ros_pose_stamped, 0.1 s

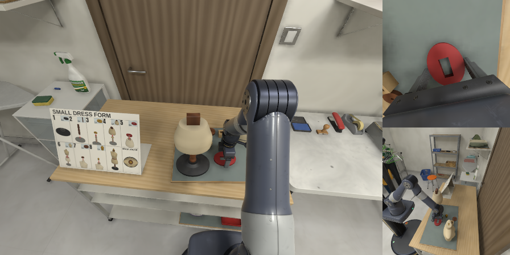R 524 29 822, 0 0 -100, -100 -9 0, 85. Base. Head 5 46. Camera 22 161 1555, 69 6 -72, 9 -100 0
pose: {position: {x: 0.5242, y: 0.0293, z: 0.8224}, orientation: {x: -0.739, y: 0.674, z: 0.001, w: 0.002}}
gripper: {position: 0.0851}
base: {forward: 0.0000, left: 0.0000, turn_left: 0.000}
head: {pan: 0.086, tilt: 0.803}

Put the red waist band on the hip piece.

pose: {position: {x: 0.5238, y: 0.0297, z: 0.8226}, orientation: {x: -0.739, y: 0.674, z: -0.001, w: 0.004}}
gripper: {position: 0.0481}
head: {pan: 0.084, tilt: 0.803}
